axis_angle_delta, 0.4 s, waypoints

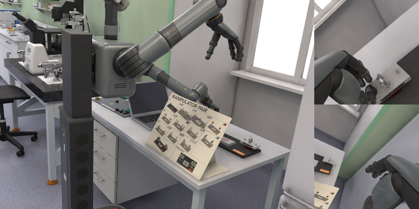R 337 -448 532, 0 1 -100, 98 -19 0, 96, tips 17 -13 122, 29 106 123, 6 107 125, -18 107 121. L 669 -37 76, -1 0 -100, -99 -11 1, 23, tips 16 -26 123, 25 -65 123, 6 -66 123, -14 -43 57. Base. Camera -470 -1393 715, 47 83 -31, 88 -47 7

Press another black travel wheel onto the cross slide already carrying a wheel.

right position: 0.0 0.0 0.0; thumb: 0.0 0.0 0.0; index: 0.0 0.0 0.0; middle: 0.0 0.0 0.0; ring: 0.0 0.0 0.0
left position: 4.0 6.2 5.9; rotation: 0.11 -0.22 -0.97 0.7; gripper: 3.3; thumb: 0.0 0.3 0.1; index: 0.0 -0.7 0.1; middle: 0.0 -0.5 0.1; ring: 0.0 0.3 0.9
base: 0.0 0.0 0.0
